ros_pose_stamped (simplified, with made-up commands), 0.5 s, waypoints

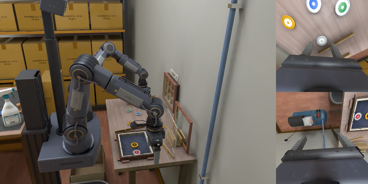R 399 -378 202, 0 0 -100, 0 100 0, 110. L 512 387 53, 0 0 -100, -73 69 0, 60. Base. Camera 179 -1153 876, 17 89 -43, 98 -18 1
right_pose: {position: {x: 0.3991, y: -0.3783, z: 0.2025}, orientation: {x: 0.000, y: -1.000, z: 0.000, w: 0.001}}
right_gripper: {position: 0.1100}
left_pose: {position: {x: 0.5116, y: 0.3869, z: 0.0529}, orientation: {x: -0.397, y: 0.918, z: -0.001, w: 0.000}}
left_gripper: {position: 0.0604}
base: {forward: 0.0000, left: 0.0000, turn_left: 0.000}

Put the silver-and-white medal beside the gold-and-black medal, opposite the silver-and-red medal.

right_pose: {position: {x: 0.3991, y: -0.3786, z: 0.2023}, orientation: {x: -0.001, y: -1.000, z: 0.000, w: 0.001}}
left_pose: {position: {x: 0.5119, y: 0.3857, z: 0.0133}, orientation: {x: -0.388, y: 0.922, z: 0.001, w: -0.001}}
